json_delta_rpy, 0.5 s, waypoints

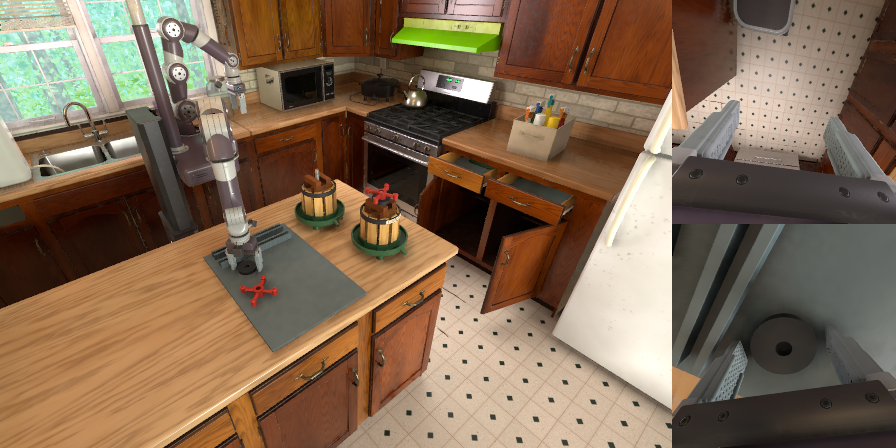R -58 -547 937, 1 0 -100, 71 -70 0, 88. L 318 186 1272, 0 -1 -100, 1 100 -1, 94. Base. Camera -373 -1528 1777, 49 66 -57, 79 -61 -3

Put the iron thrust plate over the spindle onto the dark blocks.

{"right": {"position": {"x": -0.2, "y": 0.1, "z": 0.6}, "rotation": {"roll": 0.1, "pitch": 0.0, "yaw": 0.0}, "grip": 0.60}, "left": {"position": {"x": 0.0, "y": -0.1, "z": 0.0}}}
